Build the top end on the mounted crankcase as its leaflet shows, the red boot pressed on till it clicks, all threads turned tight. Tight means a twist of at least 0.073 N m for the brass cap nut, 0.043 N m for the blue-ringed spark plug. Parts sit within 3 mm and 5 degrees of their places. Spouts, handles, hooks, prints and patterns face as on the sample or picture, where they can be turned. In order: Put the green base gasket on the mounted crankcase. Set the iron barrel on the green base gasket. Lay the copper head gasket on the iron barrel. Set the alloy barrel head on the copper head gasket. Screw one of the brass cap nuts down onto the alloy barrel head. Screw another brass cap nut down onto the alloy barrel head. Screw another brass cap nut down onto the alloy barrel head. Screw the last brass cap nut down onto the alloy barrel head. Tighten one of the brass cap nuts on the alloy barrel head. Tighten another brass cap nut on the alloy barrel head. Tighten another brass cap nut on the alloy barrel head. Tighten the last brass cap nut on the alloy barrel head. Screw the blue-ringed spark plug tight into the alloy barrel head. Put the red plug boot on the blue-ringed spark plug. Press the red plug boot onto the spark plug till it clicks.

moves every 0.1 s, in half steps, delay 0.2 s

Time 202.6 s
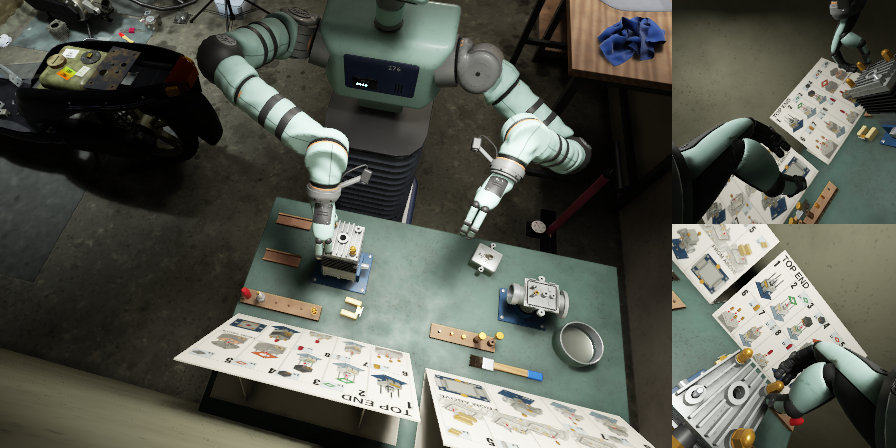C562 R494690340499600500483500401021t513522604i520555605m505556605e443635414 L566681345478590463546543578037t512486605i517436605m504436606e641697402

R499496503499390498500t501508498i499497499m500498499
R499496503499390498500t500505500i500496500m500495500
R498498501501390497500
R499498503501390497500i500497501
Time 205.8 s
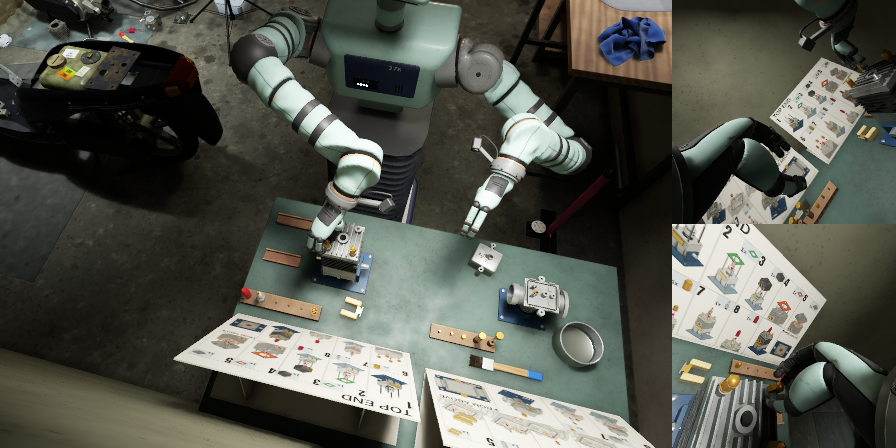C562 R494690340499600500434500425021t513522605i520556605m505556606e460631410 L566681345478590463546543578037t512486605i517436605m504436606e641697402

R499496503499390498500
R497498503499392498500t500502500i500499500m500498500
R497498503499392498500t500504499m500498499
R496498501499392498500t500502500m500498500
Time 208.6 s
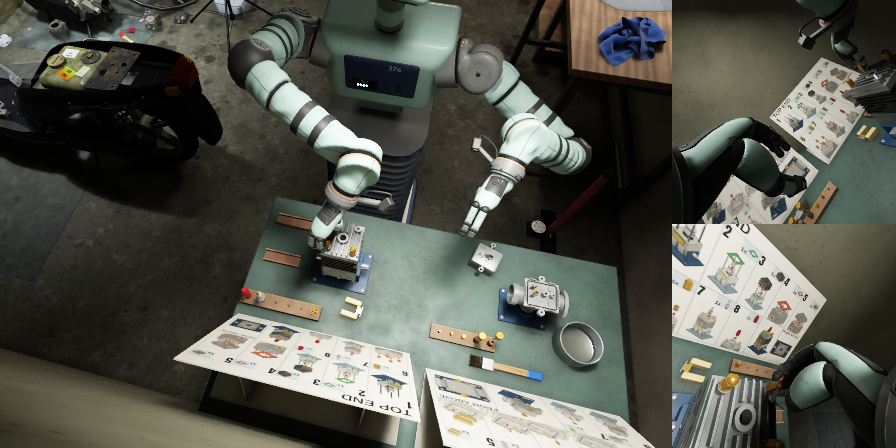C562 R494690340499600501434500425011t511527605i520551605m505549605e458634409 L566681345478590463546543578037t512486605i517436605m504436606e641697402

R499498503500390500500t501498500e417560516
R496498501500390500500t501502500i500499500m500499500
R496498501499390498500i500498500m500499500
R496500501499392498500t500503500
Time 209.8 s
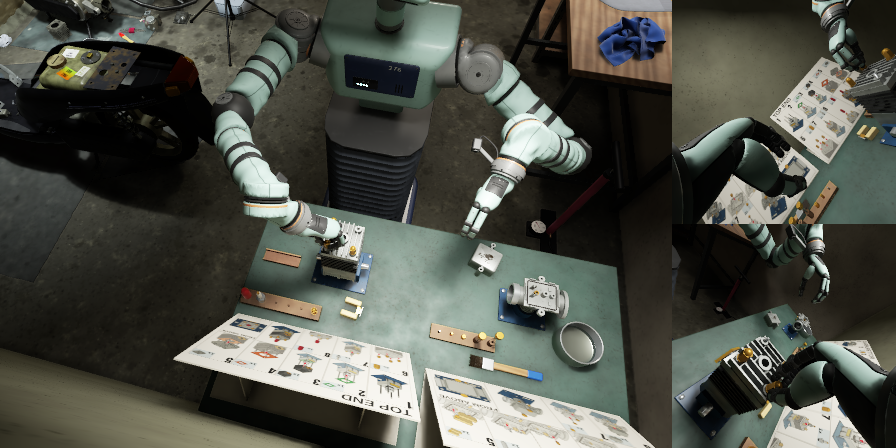C562 R494690340500600500598500480007t513528605i521548606m505547605e443664406 L567682345477590463546543578037t512486605i517436605m504436606e641697402

R499496504498610501500t502514495i498491497m500496497
R501498502500608500500
R501496502499608498500i498492498m500495498
R501496502497610499500t503512496
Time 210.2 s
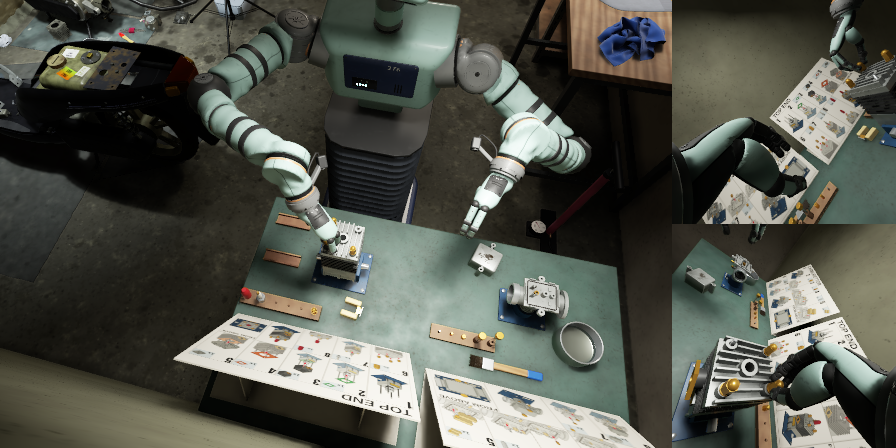C562 R493690340499600501552501414004t512531604i521548605m505548604e431657412 L566681345478590463546543578037t512486605i517436605m504436606e641697402

R500496500498610501500
R500496500500608500500
R498496501500610500500
R498498501501610502500t503511497i498495498m500497499
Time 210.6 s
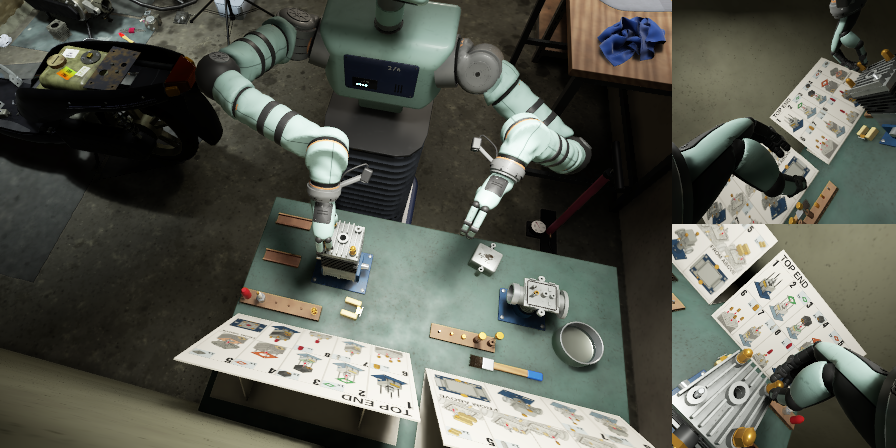C562 R494690340500600500472500404004t512531604i521547606m505547604e440643411 L567681345478590463546543578037t512486605i517436605m504436606e641697402

R498496501501610502500t501505498i499498499m500499499e624476486
R497496503500608500500t500500499i500501500m500501500
R497496503500572500500t500499500i500502500m500502500
R499496503500528500500i500502500m500503500
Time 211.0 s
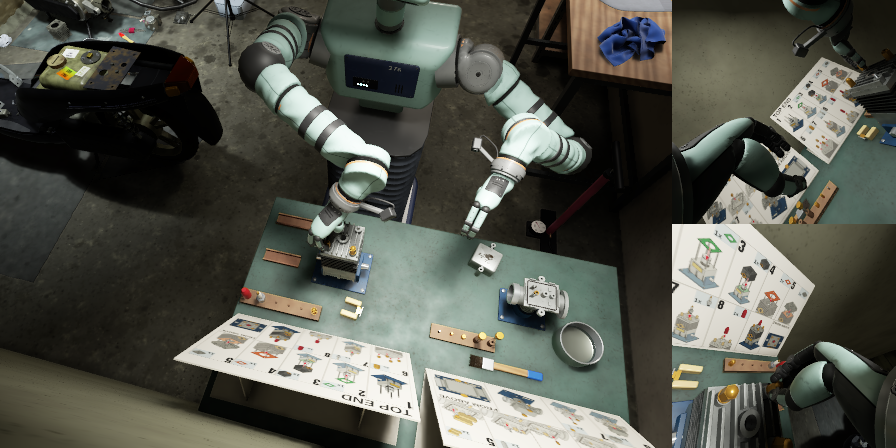C562 R494690340500600500410500456006t511529605i521547606m505547604e463635408 L567681345478590463546543578037t512486605i517436605m504436606e641697402

Rt501499500i500503500m500503500
Rt502497500i500505500m500505500
Rt502494500i500508500m500506501
Rt502494500
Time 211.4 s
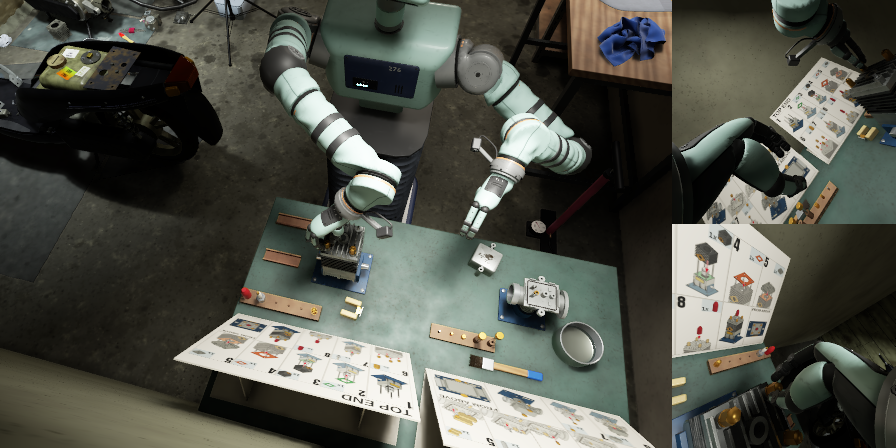C562 R493690340500600500403500477011t511526605i521550606m505550604e474635407 L566681345478590463546543578037t512486605i517436605m504436606e641697402

R501498504t501497500i499504500
Rt501500500i499501500
Rt500501500m500501500
hold
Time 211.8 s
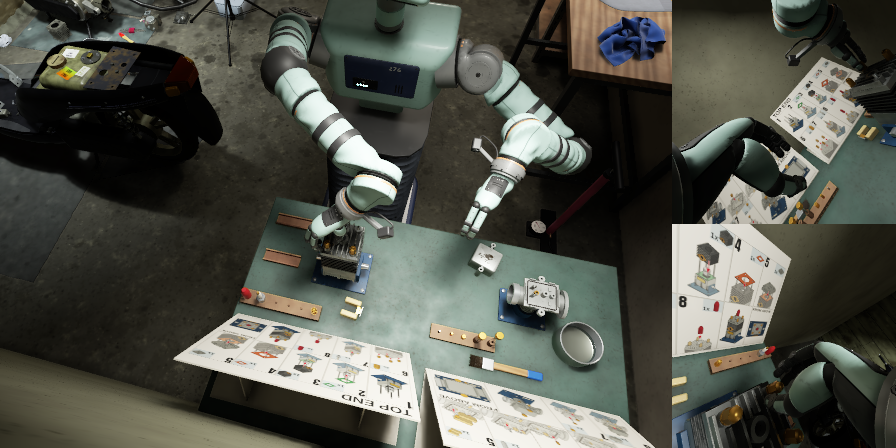C562 R494690340500600500403500477022t513521605i520556606m505555605e474635407 L567681345478590463546543578037t512486605i517436605m504436606e641697402

hold
R499498503500454500500
R499498503500408500500
R496496506499392498500
R495496504499390498500
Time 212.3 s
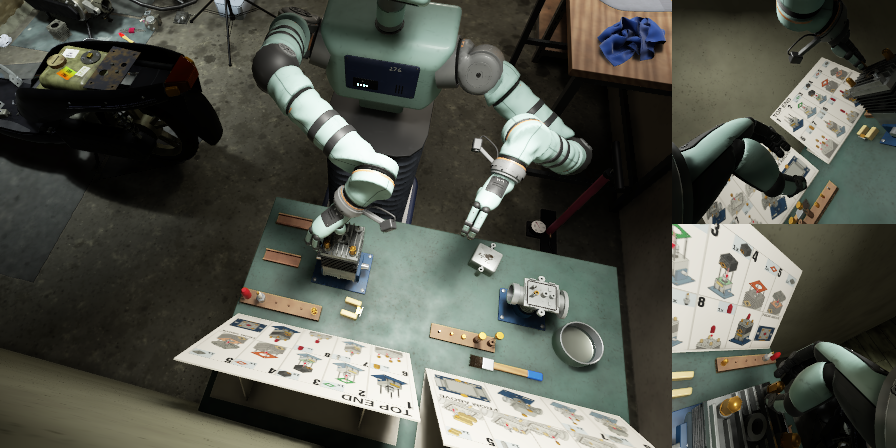C562 R494690340499600501411500454022t513522605i520556606m505556605e470634407 L567682345477590463546543578037t512486605i517436605m504436606e641697402

R499498503500390500500
R501498502500392500500
R499496503499392498500
R496496501499390498500t500502500i500498500m500498500
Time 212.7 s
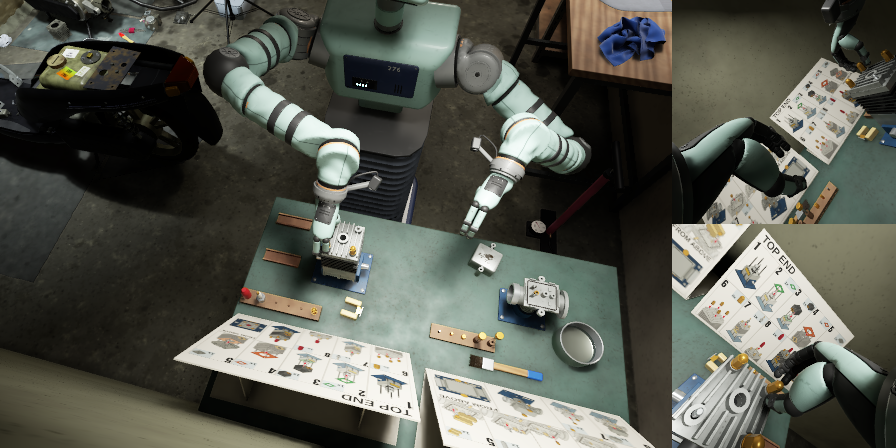C562 R494690340499600500464500407022t513522605i520556606m505556605e445640410 L566681345478590463546543578037t512486605i517436605m504436606e641697402

R496498501499390498500t500505499i500497499
R496500501501392497500t500503500i500497500
R498500501501392497500t500505500i500495500m500495500
R501498502499390498500
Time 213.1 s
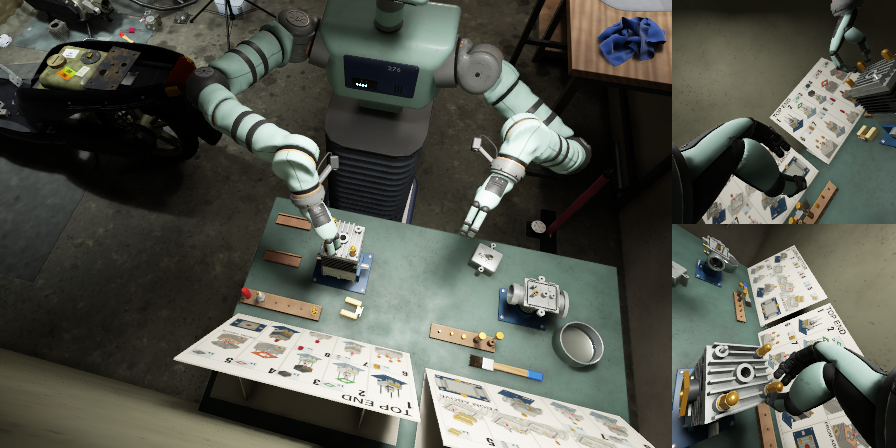C562 R494690340499600500544500410019t513524605i520555605m505555605e431653413 L566681345478590463546543578037t512486605i517436605m504436606e641697402

R499498503500390500500t500504500i500495500m500495500
R499498503500406500500t500505500i500495500m500495500
R501498504500482500500i500499500m500495500
R499498504500566500500t500501500i500498500m500499500
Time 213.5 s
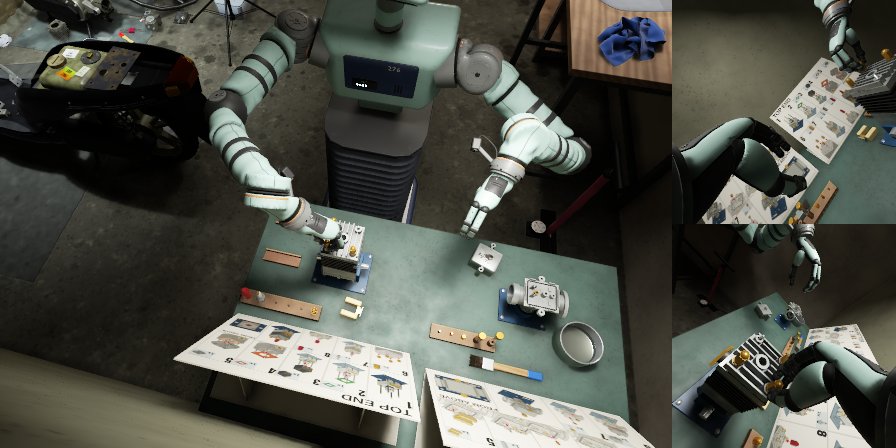C562 R493690340500600500596500472010t513528605i520551606m505550605e439663407 L566681345478590463546543578037t512486605i517436605m504436606e641697402

R496498506498602501500t500507498i499497499m500499499e433476534
R498498505498608501500t501512496i499495498m500497498
R501498502500608500500t502513495i498492497m500494497
R501496502499608498500
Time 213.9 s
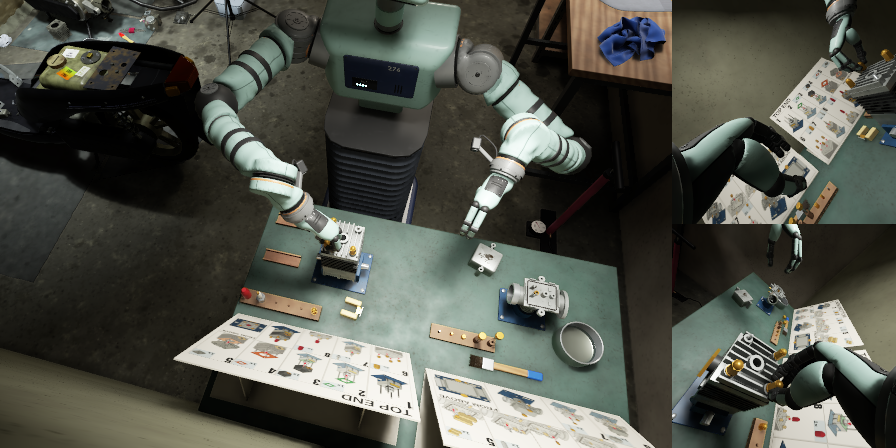C562 R493690340499600500579501439006t512530605i520549606m505548605e434661410 L566681345478590463546543578037t512486605i517436605m504436606e641697402

R501496502498610501500t502512496
R501496502498610501500
R501496502498610501500t502513496
R501496502500608500500
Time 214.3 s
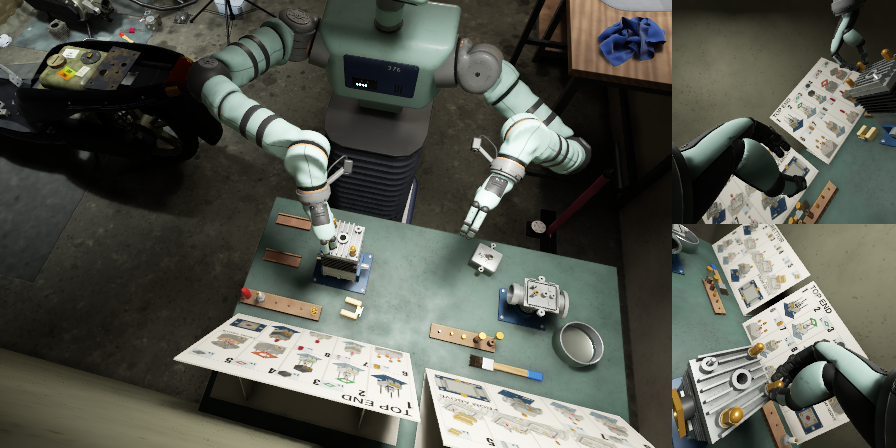C562 R494690340500600501509501400005t512530604i520548605m506547605e434648413 L566681345478590463546543578037t512486605i517436605m504436606e641697402

R500496500500608500500
R498496501501610502500t502510497i499495498m499496498
R499496503501610502500t501504499i500498500m500499500
R499496503499594503500t501500500i500501500m500501500
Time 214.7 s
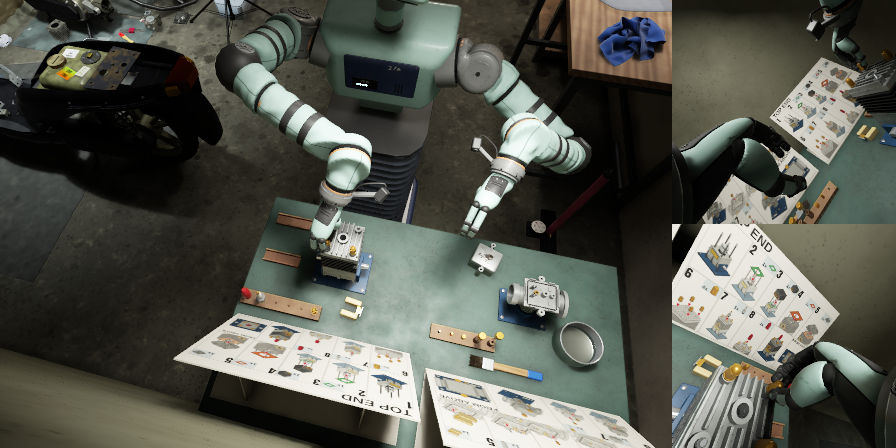C562 R494690340501600501433501426005t512530605i520548605m506547605e452636409 L567681345478590463546543578037t512486605i517436605m504436606e641697402

R499496503499518503500t500499500i500502500m501502500
R499496503500436500500t501498500i500503500m500502500
R495496504502398499500t501498500i500503500m500502500
R497496503500390500500t501495500i500506500m500507500
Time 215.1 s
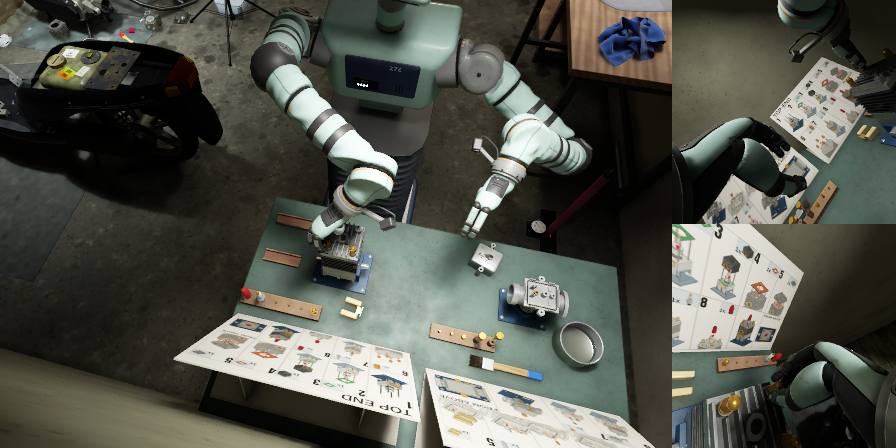C562 R494690340500600500411500454008t511528605i520549605m506549605e469634408 L567682345477590463546543578037t512486605i517436605m504436606e641697402

R501496502500388500500t500494499i500506500m500507500e393542516
R501496502500388500500
R499496503499388498500t500498500i500502500
R497496503499390498500t500502500i500499500m500499500
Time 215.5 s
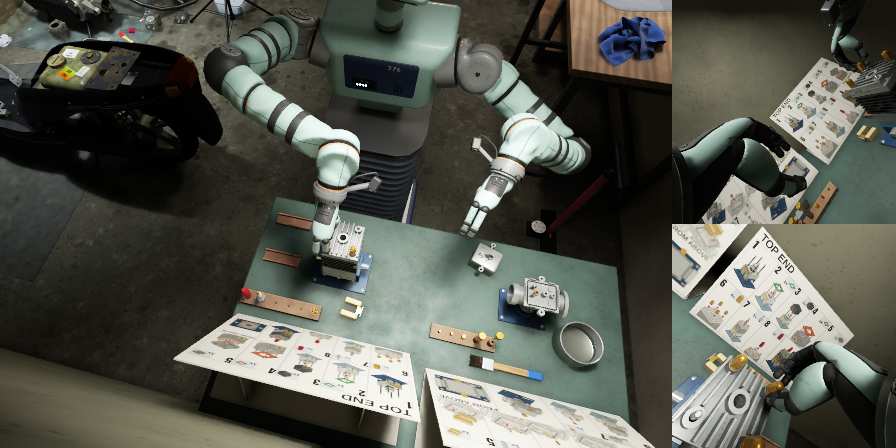C562 R494690340499600501473500404020t512523604i520555606m506555605e445639411 L566681345478590463546543578037t512486605i517436605m504436606e641697402

R497498503499390498500t501507499i499496499m500497499
R496498501499390498500t500503500i500497500m500498500
R498496501499390498500t500504500i500495500m500496500
R501498502500390500500i500496500m500496500
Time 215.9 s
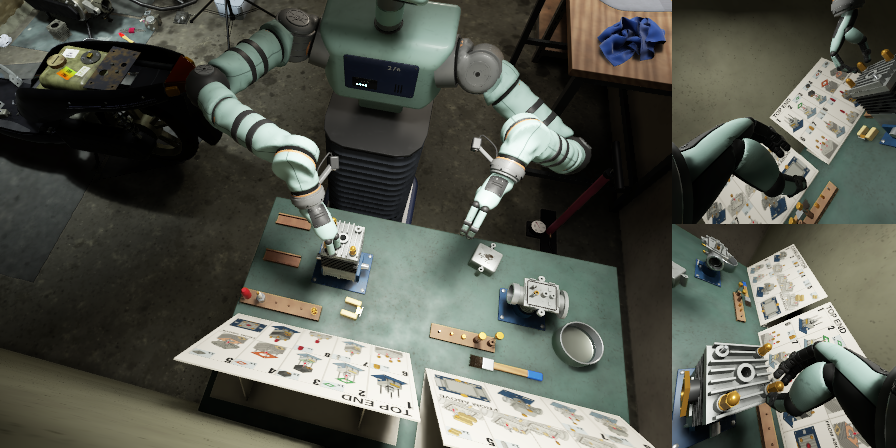C562 R494690340499600500553501415016t513525604i520554605m506554605e432652413 L566681345478590463546543578037t512486605i517436605m504436606e641697402

R501498502500390500500t500503500i500495500m500495500
R501498502499404498500t500504500i500495500m500495500
R499498504499484498500i500500499m500496500
R499496504501566502500t500499500i500501499m500495500
